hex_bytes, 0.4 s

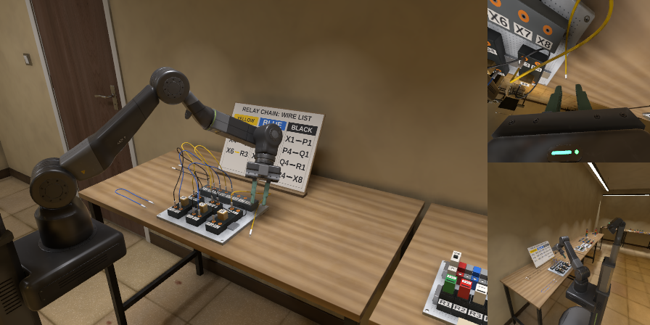R 18 594 1062, -20 79 -57, 98 19 -8, 26. Base. Camera 677, -2 39 92, 100 5 0

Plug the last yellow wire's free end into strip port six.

7C87DD8DB8347C1819CBD800800800
